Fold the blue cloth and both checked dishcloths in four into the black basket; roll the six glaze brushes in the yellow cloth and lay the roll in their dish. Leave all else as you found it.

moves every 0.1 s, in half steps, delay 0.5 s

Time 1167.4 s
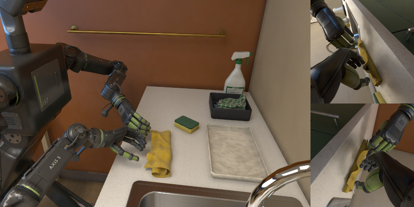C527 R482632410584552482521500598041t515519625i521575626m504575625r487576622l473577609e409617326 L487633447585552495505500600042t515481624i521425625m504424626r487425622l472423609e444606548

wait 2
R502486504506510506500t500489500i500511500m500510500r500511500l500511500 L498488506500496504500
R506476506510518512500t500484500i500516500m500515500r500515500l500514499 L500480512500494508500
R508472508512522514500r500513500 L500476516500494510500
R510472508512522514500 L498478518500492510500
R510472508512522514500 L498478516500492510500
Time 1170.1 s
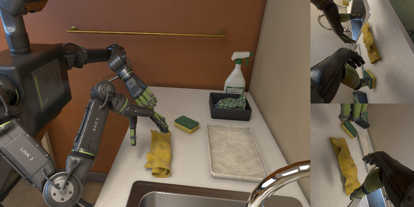C527 R492620418529592475585487551096t515488623i521606624m504606625r487607622l473601604e437622359 L489618468559580513477501597042t515481624i521425625m504424626r487424622l472423609e442586559

R512502508514520506500e516482500 L508490524498490510500
R512504508516522508500e514484500 L508492526498490510500
R512504508518522508500e512484500 L508492528498492508500
R512504508516520508500e512484498 L508492528498492508500
R512506508516520508500e510486498 L508494528496490510500
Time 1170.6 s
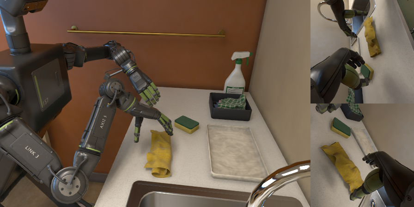C527 R495621421517597485595488530096t515488623i521606624m504606625r487607622l473601604e439623365 L491615475550585515468502595042t515481624i521425625m504424626r487424622l472423609e437583562

R512508508516520508500e510486500 L510494528496490510500
R512510508516520506500e508488500 L510494528498490508500
R506506504510512504500e506492500 L504496516
L498496504500498502500
hold
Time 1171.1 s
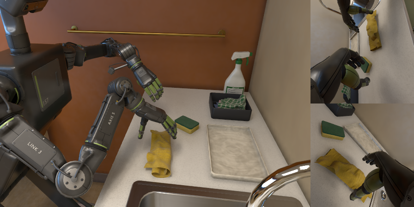C527 R498622424508600496599492511096t515488623i521606624m504606625r487607622l473601604e443619365 L493614482541589517460501592042t515481624i521425625m504424626r487424622l472423609e433580565

hold
hold
hold
L498500496
hold
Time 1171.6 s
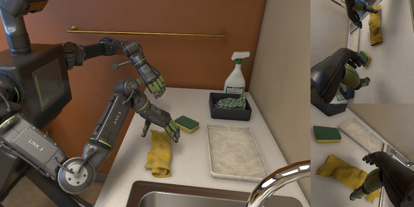C527 R501625427502600507600498495096t515488623i521606624m504606625r487607622l473601604e445616365 L495613489533593518453500588042t515481624i521425625m504424626r487424622l472423609e431579566

hold
L498498498
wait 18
R496496496500502500500 B500500501
R492496490 B502500504
R490498484500504500500 B503500508
R488500478500506500500 B504500512
R485498474500506500500 B505500515
R481498471500506500500 B507500517
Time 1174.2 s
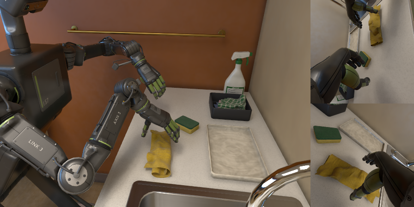C527 R501625427502600507600498496096t515488623i521606624m504606625r487607622l473601604e445616365 L495613489533593518453500588042t515481624i521425625m504424626r487424622l472423609e431579566

R479498467500508500500 B507500519
R478498463500510500500 B507501520
R477498464500508500500 B508501521
R475498464500508500500 B508500521
R478498463500508500500 B508500521
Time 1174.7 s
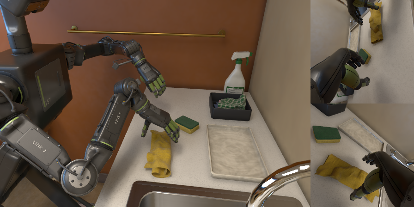C527 R501624426502600507600498495096t515488623i521606624m504606625r487607622l473601604e447617364 L495613493533593519450500587042t515481624i521425625m504424626r487424622l472423609e429579567

R478498465500508500500 B507500520
R480498469500508500500 B507500519
R482498473500508500500 B506500516
R484498475500506500500 B505500513
R487498481 B504500511
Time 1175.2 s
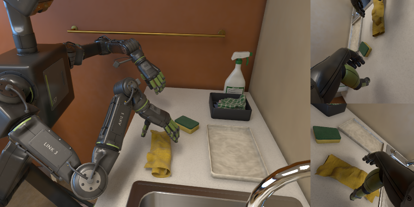C527 R501625426502600507600498495096t515488623i521606624m504606625r487607622l473601604e454619363 L495613501531593521444500583042t515481624i521425625m504424626r487424622l472423609e423579571

R490498486500502500500 B503500508
hold
hold
hold
hold
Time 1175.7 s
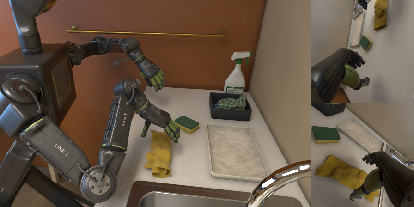C527 R501625426502600507600498494096t515488623i521606624m504606625r487607622l473601604e459621362 L494613508530593523438500579042t515481624i521425625m504424626r487424622l472423609e418579573

hold
hold
hold
hold
hold
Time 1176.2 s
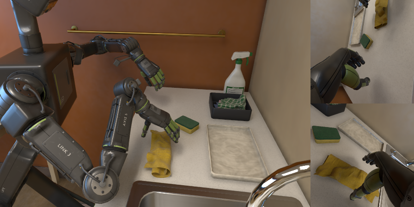C527 R501625426502600507600498495096t515488623i521606624m504606625r487607622l473601604e460621362 L494613510529593524437500578042t515481624i521425625m504424626r487424622l472423609e417579573

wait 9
Re510478482
Re520452463
R498496498e523440458
Re520436461
R498498500e518436463
R498498500e517434469
Re515432475
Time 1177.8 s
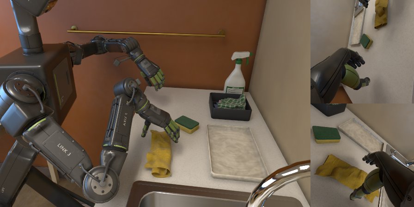C527 R501625426502600507600498495096t515488623i521606624m504606625r487607622l473601604e461619361 L494613510529593524437500578042t515481624i521425625m504424626r487424622l472423609e417579573

Re513436478
hold
hold
hold
R498500500
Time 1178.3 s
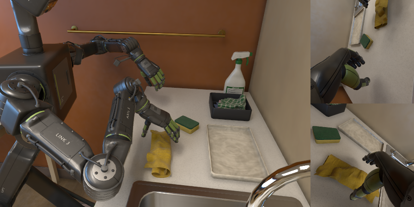C527 R501625426502600507600498494096t515488623i521606624m504606625r487607622l473601604e467602351 L494613510529593524437500578042t515481624i521425625m504424626r487424622l472423609e417579573

R500504500
R500508500500498500500
R500510500e498498498
R500510498
R502508498500498498500
R500510500
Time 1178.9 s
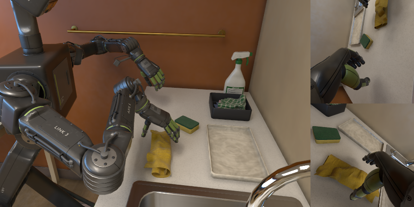C527 R501625426502600507600498494096t515488623i521606624m504606625r487607622l473601604e468594348 L494613510529593524437500578042t515481624i521425625m504424626r487424622l472423609e417579573

R500508498
R500508498
R500510498
R500510498
R500508498
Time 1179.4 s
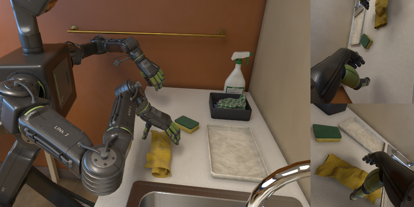C527 R502628426502600507600498496096t515488623i521606624m504606625r487607622l473601604e468594348 L494613510529593524437500578042t515481624i521425625m504424626r487424622l472423609e417579573

R500508498
R498510498
R498510498
R498508498
R498508498
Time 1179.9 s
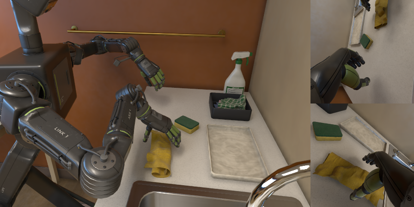C527 R502630426502600507600498496096t515488623i521606624m504606625r487607622l473601604e467596347 L494613510529593524437500578042t515481624i521425625m504424626r487424622l472423609e417579573

R500510500
R500510500
R498510500
R496510497
R498510498
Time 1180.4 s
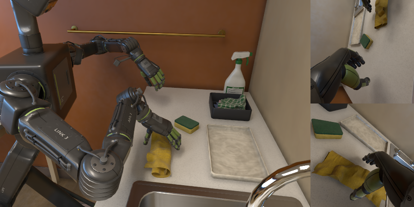C527 R503634426502600507600498496096t515488623i521606624m504606625r487607622l473601604e466597347 L494613510529593524437500578042t515481624i521425625m504424626r487424622l472423609e417579573

R498508498
R498508498
R498508498
R498508500
R498506500
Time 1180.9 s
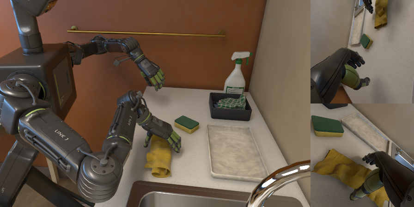C527 R503637426502600507600498496096t515488623i521606624m504606625r487607622l473601604e466599347 L494613510529593524437500578042t515481624i521425625m504424626r487424622l472423609e417579573

R498504498
R498502498
R498502498
R498504500
hold
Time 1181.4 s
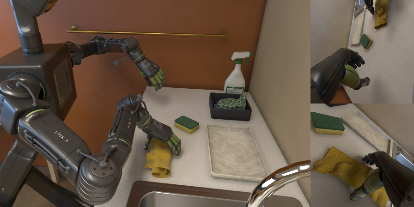C527 R503640426502600507600498496096t515488623i521606624m504606625r487607622l473601604e465600347 L494613510529593524437500578042t515481624i521425625m504424626r487424622l472423609e417579573

R496502499
hold
R498498498
hold
hold
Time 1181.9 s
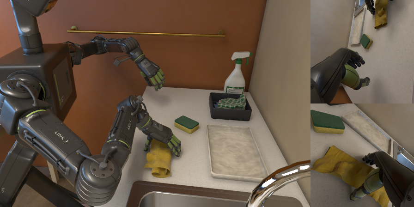C527 R503641426503600507600498496096t515488623i521606624m504606625r487607622l473601604e465601347 L494613510529593524437500578042t515481624i521425625m504424626r487424622l472423609e417579573

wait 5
Rt500506501i500494501m500494500r500495500l499499501
R496498497498502500500t500508501i500492501l499498501
Ri500494501m500494500r500496500
R496498499500500500500t500505501i500497501m500499500r500496500
Rt500508501i500496501m500497500
hold
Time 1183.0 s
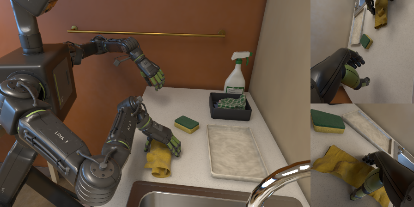C527 R503642426503600507600498496096t515488623i521605624m504606625r487607622l473601604e464601347 L494613510529593524437500578042t515481624i521425625m504424626r487424622l472423609e417579573

R498498498t500499500i500501500m500499500r500497500
Rt500498499i500501499m500498500l500498501
Rt500498500m500499501r500495500l501500500
Rt500505500i500499500m500498500r500495500l501495502
R496498499t500511501i500496501m500497500r500495500l500495503
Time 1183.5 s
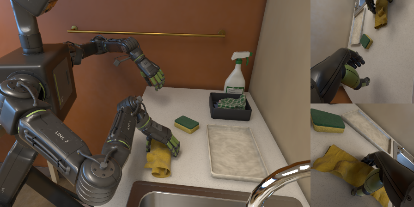C527 R503642426502600507600498496083t515499625i521596626m504599625r487599622l472599605e465601347 L494613510529593524437500578042t515481624i521425625m504424626r487424622l472423609e417579573

Rt500512501i500495501m500496500
Rt500510500i500495500r500498500l500497501
Rt500504500i500498500m500498500r500498500l500498501
Rt500505500i500497500m500497500r500497500l500499500
R498500498t500503500m500496500r500496500l500499500
Rt500506500i500496500l500498500
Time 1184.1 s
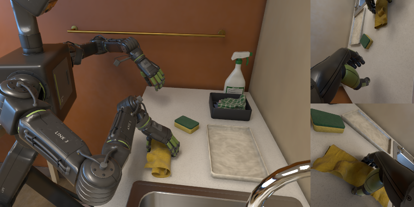C527 R502641426503600507600498496078t515502625i521595626m504596625r488592622l472595607e465601347 L494613510529593524437500578042t515481624i521425625m504424626r487424622l472423609e417579573

R496500497t500507499i500496500m500497500r500497500l500498500
Rt500507499i500496500m500497500r500497500l500498500
Ri500496500m500496500r500496500l500496500
Rt500503500m500496500r500495500
Rt501500500r500498500
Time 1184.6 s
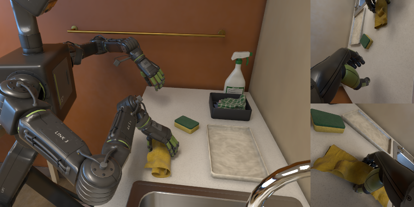C527 R502641426502600507600498496065t515510625i521589626m504591625r488588622l473589609e465601347 L494613510529593524437500578042t515481624i521425625m504424626r487424622l472423609e417579573

Rt500496500i500501499m500499500r500501500l500502500
Rt500493500i500502499r500503500l500503500
Rt500493500r500503500l500503500
Rt500494500i500501500
Rt500498500i500498500m500498500r500499500l500498500
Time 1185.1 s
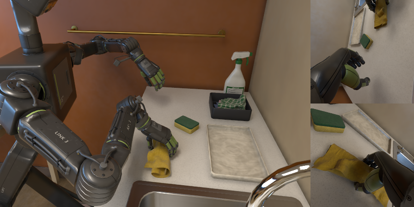C527 R502641426502600507600498496054t515516624i521583626m504586625r488583622l473585609e465601347 L494613510529593524437500578042t515481624i521425625m504424626r487424622l472423609e417579573

Rl500498500
Rt500504500m500499500r500494500l500494500
Rt500510500i500497500m500498500
Rt501512499i500495500
Rt501511499i500495500m500497499r500497500l500498500
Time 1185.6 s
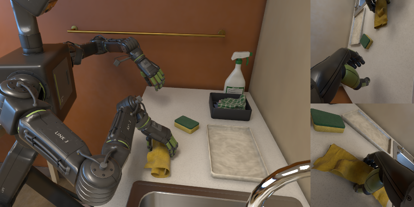C527 R502641426502600507600498496060t515509624i521585625m504585625r488585622l473587609e465601347 L494613510529593524437500578042t515481624i521425625m504424626r487424622l472423609e417579573

Rt500509499i500494500m500495500r500496500l500497500
Rr500495500l500496500
Rt500508499i500494500m500497500
Rt500509499i500494500m500497500r500496500l500497500
hold
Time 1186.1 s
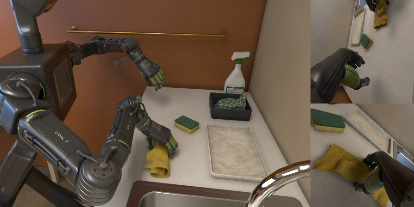C527 R502641426502600507600498496051t515516624i521580625m504583625r488580622l473581609e465601347 L494613510529593524437500578042t515481624i521425625m504424626r487424622l472423609e417579573

Ri500493499m500497500r500496499
Rt500510499l500499500
hold
Ri500493499
Rl500499500
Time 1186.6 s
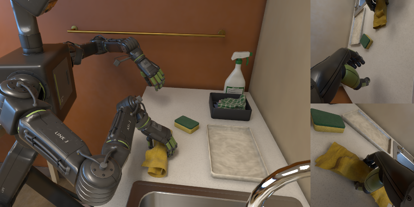C527 R502641426502600507600498496046t515517624i521579626m504579625r487577622l472576609e465601347 L494613510529593524437500578042t515481624i521425625m504424626r487424622l472423609e417579573

hold
Rm500497499
hold
hold
Rm500498500r500497500
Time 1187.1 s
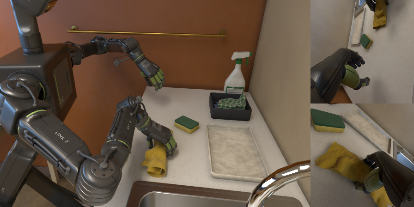C527 R502641426502600507600498496046t515517624i521579625m504577625r487576622l472575609e465601347 L494613510529593524437500578042t515481624i521425625m504424626r487424622l472423609e417579573

hold
hold
hold
hold
hold
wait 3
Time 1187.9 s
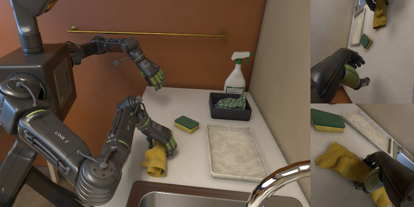C527 R502641426502600507600498496046t515517624i521578625m504577625r487575622l472574609e465601347 L494613510529593524437500578042t515481624i521425625m504424626r487424622l472423609e417579573

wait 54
R496498499
R496496499500500498500t500512498i500492499
R498492500m500497499
R500488498
R500484498t500513498
R500484498
R500488498
hold
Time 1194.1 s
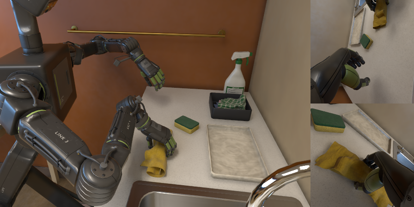C527 R502641426503600507600498496046t515517624i521578625m504577625r487575622l472574609e465601347 L494613510529593524437500578042t515481624i521425625m504424626r487424622l472423609e417579573

hold
hold
R502490498
R506482499e506486499
R513478498
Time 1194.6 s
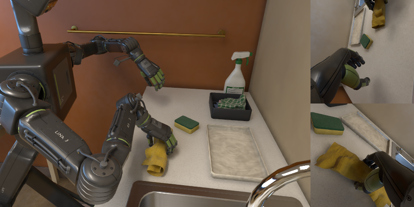C527 R502639426503600507600497496045t515517624i521578625m504577625r487575622l472574609e465600347 L494613510529593524437500578042t515481624i521425625m504424626r487424622l472423609e417579573

R517480497502500500500
R525480499
R531482498
R541482500
R547484501
R551488500
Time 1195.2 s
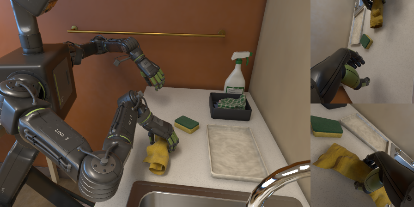C527 R504636426503600507600497496045t515517624i521578625m504577625r487575622l472574609e466598348 L494613510529593524437500578042t515481624i521425625m504424626r487424622l472423609e417579573

R557490501
R559492502e514486519
R561494502
R563494503m500497500r500497500l500499500
R563496503t500505499i500496500m500497500r500496500l500497500
